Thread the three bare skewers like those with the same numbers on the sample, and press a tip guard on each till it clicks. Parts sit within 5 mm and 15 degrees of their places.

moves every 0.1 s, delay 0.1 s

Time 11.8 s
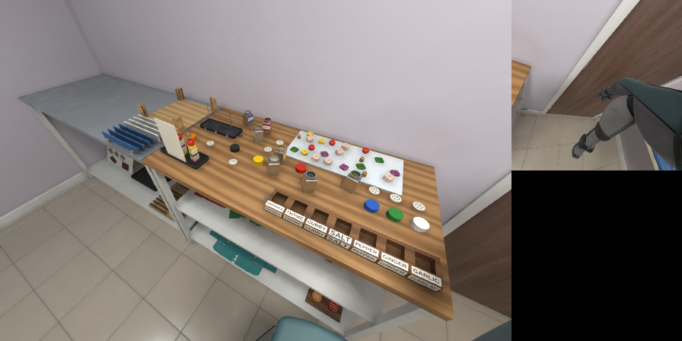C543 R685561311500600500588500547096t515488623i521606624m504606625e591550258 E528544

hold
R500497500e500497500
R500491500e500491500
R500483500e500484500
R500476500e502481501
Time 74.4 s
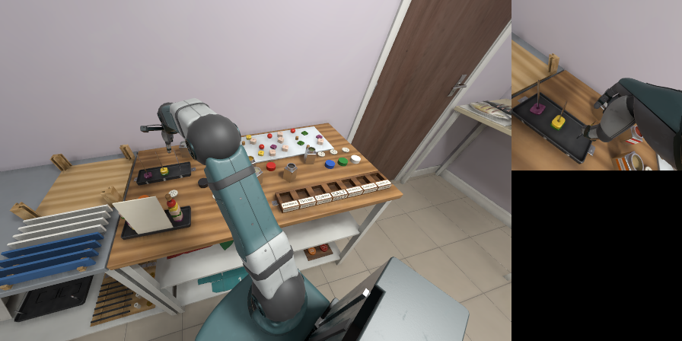C544 R404627417479598494467498595026t515518624i515576625m506543574e476555325 E458544

R556507512502503495500
R557507513502503495500
R557507513502503495500
R557507513502503495500
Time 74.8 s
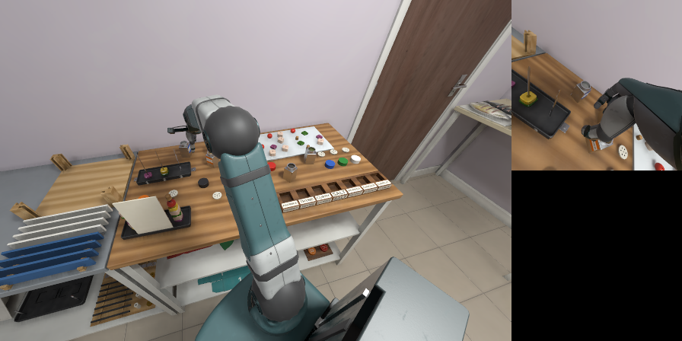C544 R431631423486599499472497596026t515518624i515576625m506543574e487550323 E458544

R557507513502503495500
R557507513501504495500
R557507514501504495500
R557507513501504495500
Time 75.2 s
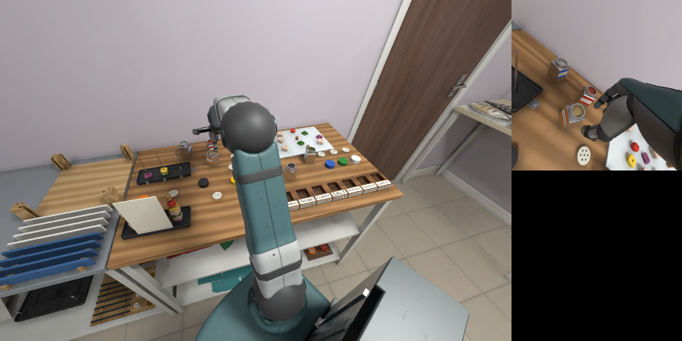C544 R454634429493600502477497597026t515518624i515576625m506543574e494548323 E458544

R557507513501504495500
R557507513500504495500
R557507513500504494500
R557507513500503494500
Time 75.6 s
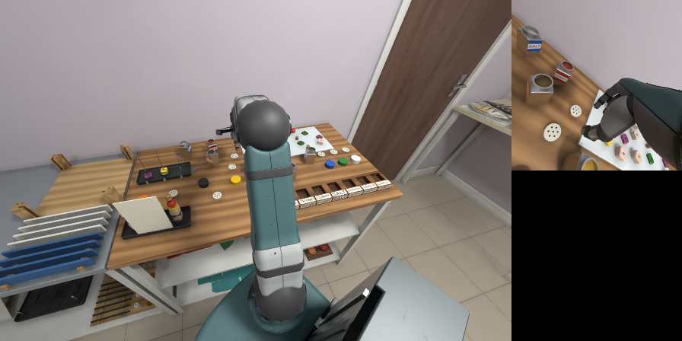C544 R475637434499600502482497598026t515518624i515576625m506543574e499548325 E458544

R558507513501503495500
R558509513500504495500
R556511512500504495500
R553515512500503495500
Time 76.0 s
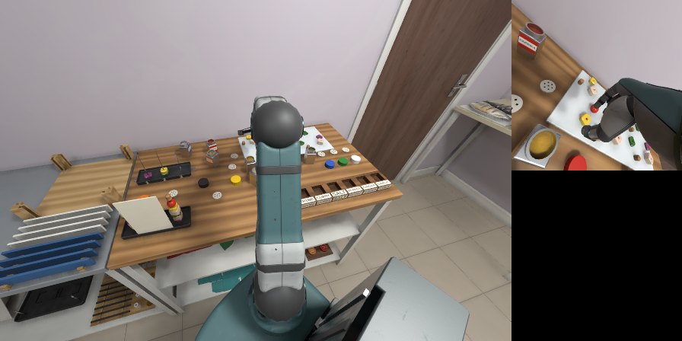C544 R499640439507600502487499599026t515518624i515576625m506543574e505550329 E458544

R549518511500502495500
R536520508500501496500
R522521504500500497500
R510514501
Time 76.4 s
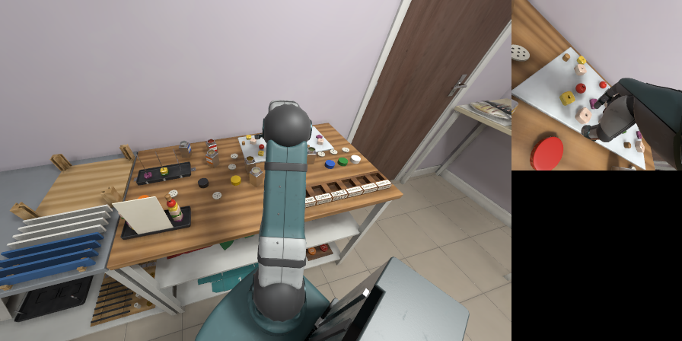C544 R516648443513599502489500599026t515518624i515576625m506543574e511555335 E458544

R504506500
hold
hold
hold
R499496505
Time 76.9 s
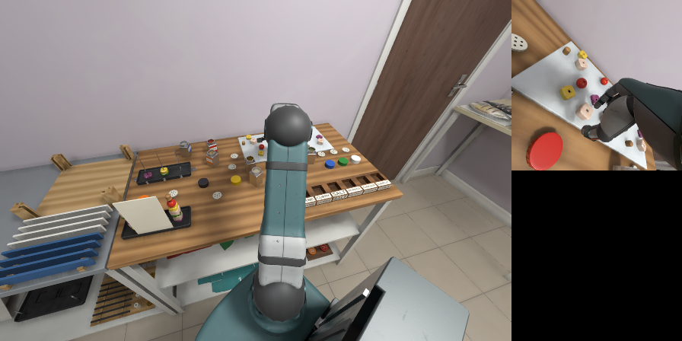C544 R518651443514599502489500599026t515518624i515576625m506543574e512556336 E458544

R499493509500499500500
R499495511
R499501510
R499513507499500500500
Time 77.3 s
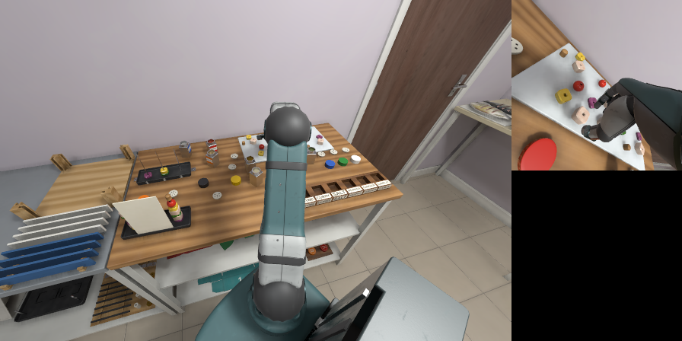C544 R518649446514599502489500599026t515518624i515576625m506543574e512558338 E458544

R499523505t500504500i500495500
R500524503
R500520500i500495500
R500512499t500503500i500495500
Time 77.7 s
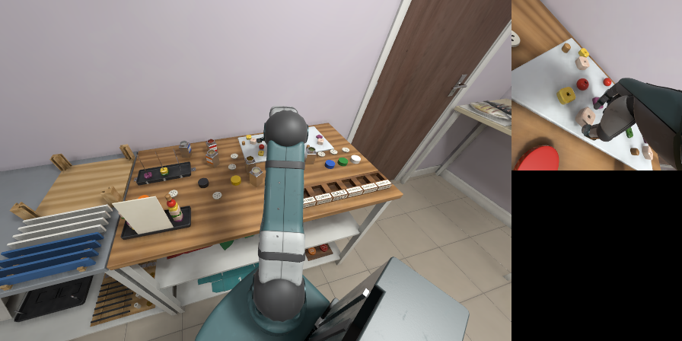C544 R517657449514599501488501599022t515521624i515572625m506543574e512562342 E458544

R500506500t500503500i500495500
Ri500495500
Rt499500500i500498500
Rt500502500i500497499
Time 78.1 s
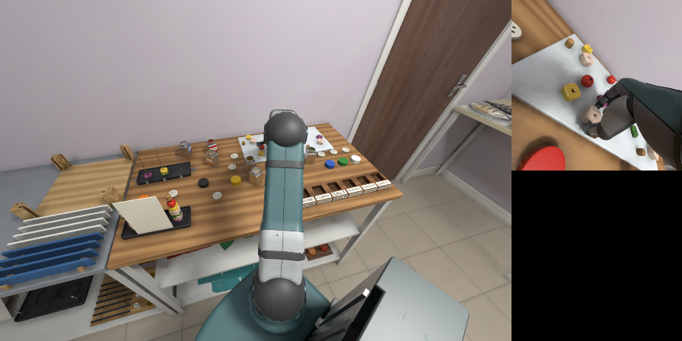C544 R518660449514599501488500599017t516523624i515568626m506543574e512563343 E458544

Rt501507499i501493498m500500497
Rt501509499i501492498
Rt501510498i501492498m500500497
R500499500m500500497
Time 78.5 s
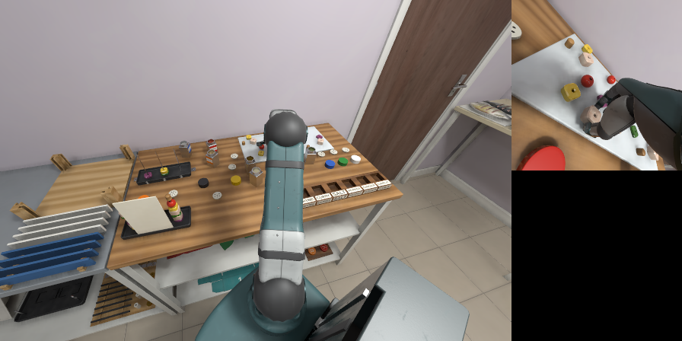C544 R518660449514599501488500599015t515524624i516566625m506543572e512563343 E458544

R499493500i501492498m500500497
R498486499500499500500m500500497
R489481497500498500500m500500497
R478479494500496500500
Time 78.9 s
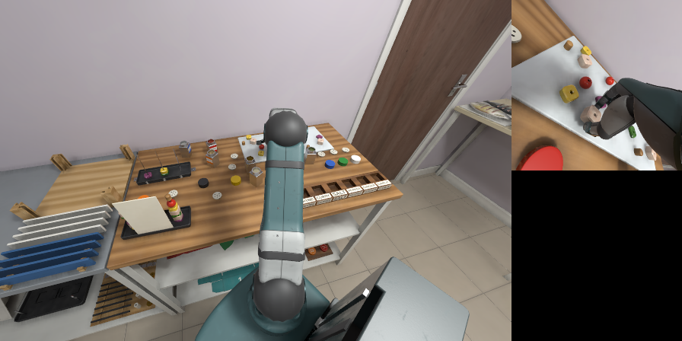C544 R517657448514599501488500599014t516525624i516566625m506543569e512562342 E458544

R464480491500494500500m500500497
R454482488500492500500
R448483487500491500500
R447484486500491500500m500501498
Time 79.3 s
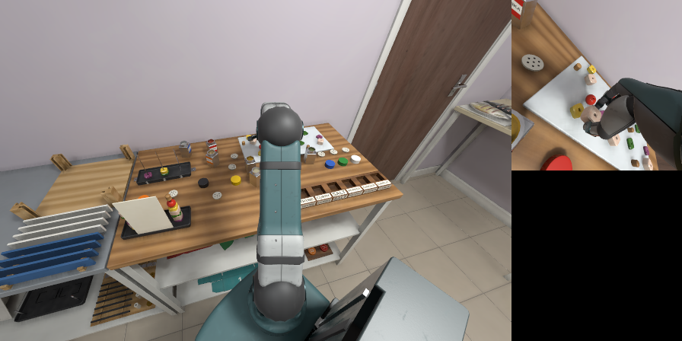C544 R504649445514599503480500598014t516525624i516566625m507543565e507557337 E458544

R447485486500491500500
R446485486499491500500
R446485486499490500500
R446486486500490500500
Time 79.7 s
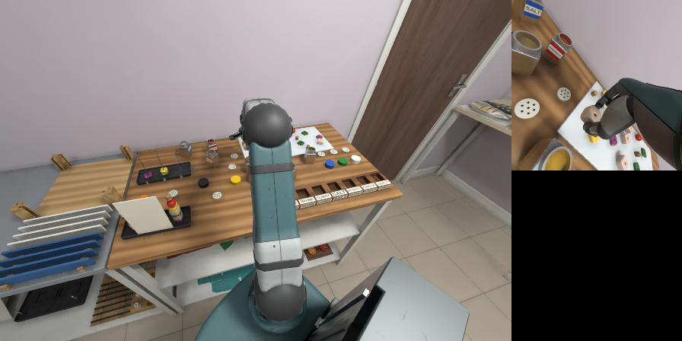C544 R482642439514599504466500594015t516525624i516566625m507544563e500553332 E458544

R446485486500491501500
R446485486500491501500
R446485486500490500500
R446485486500490500500
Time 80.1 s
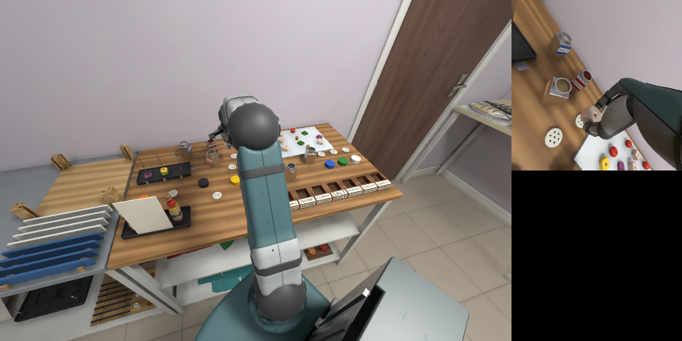C544 R460636433513599506454500589015t516525624i516566625m507544563e494551328 E458544

R446485485500491500500
R446486485500491501500
R446485486500491500500
R446485486499491500500
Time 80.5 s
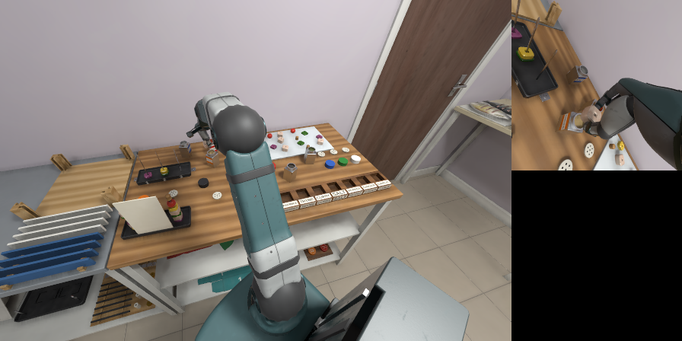C544 R437630427512599508441500581015t516525624i516566625m507544563e487551325 E458544

R446486485500491500500
R447486485500491501500
R447486485500492501500
R448487486500492501500
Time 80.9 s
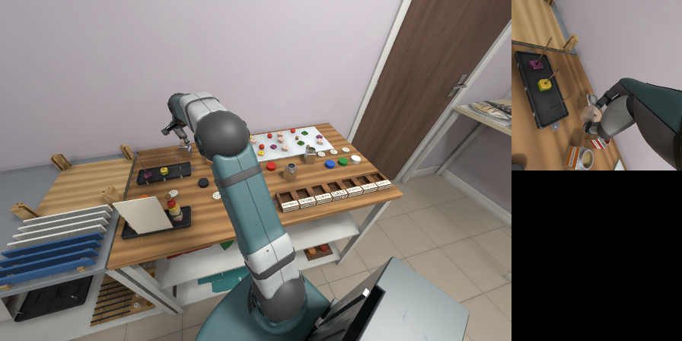C544 R415624421511599509431501572015t516525624i516566625m507544563e479554325 E458544

R451492487500492500500
R456496488500493500500
R464501490500495501500
R472506492500496501500
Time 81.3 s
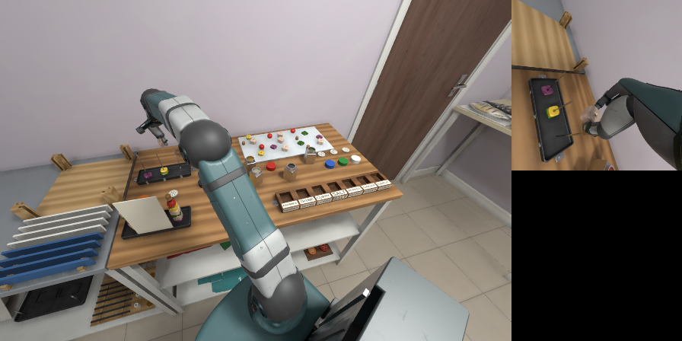C544 R393620415510599510423501563015t516525624i516566625m507544563e468561327 E458544

R482509494
R491511497500499500500
R497507499
R499503499
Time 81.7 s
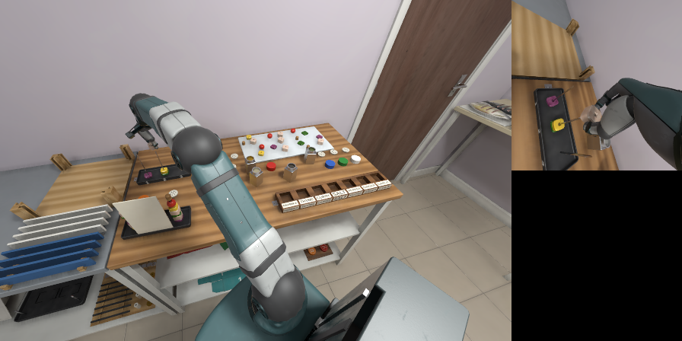C544 R386623414509599510421501561015t516525624i516566625m507544563e466564328 E458544

hold
hold
hold
R500505500
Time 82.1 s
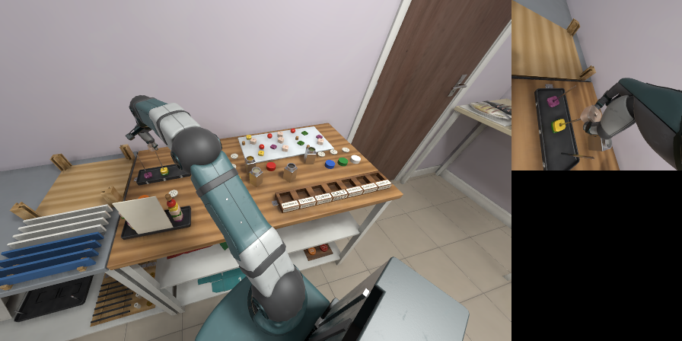C544 R386624413509599511421501561015t516525624i516566625m507544563e466564328 E458544

R501509500501500501500
R501511500
R500510500
R500515500
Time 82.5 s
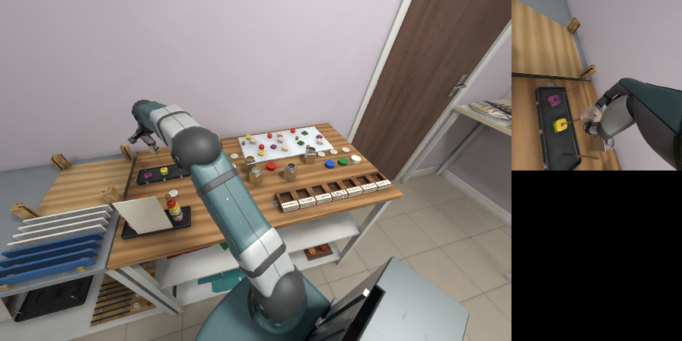C544 R386628414508599511421499561015t516525624i516566625m507544563e466564328 E458544

R500518500499501500500
R501516501498504502500
R501511501496508504500
R501507501494511506500
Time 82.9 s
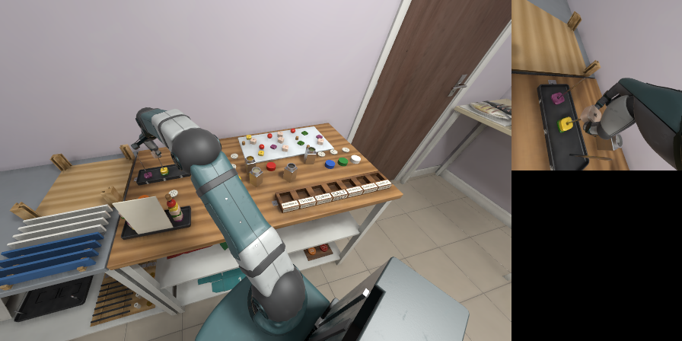C544 R386634414507599509423499564015t516525624i516566625m507544563e465565328 E458544

R502507501493513506500
R502508502493514507500
R502508501494514508500
R502508501494514508500
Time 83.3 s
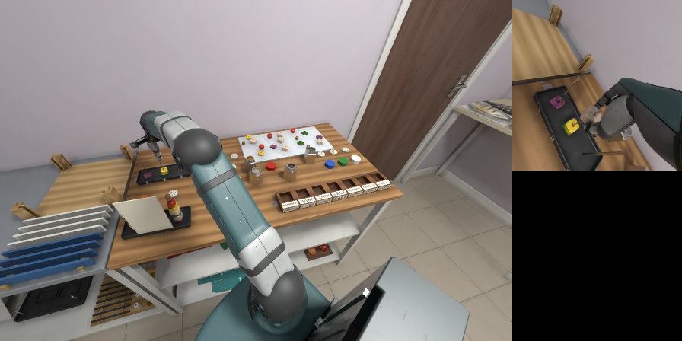C544 R386638414498600498437500578015t515525624i516566625m507544563e465565329 E458544

R502508501494514509500
R502509501495514509500
R503510500496513509500
R502517500497510507500
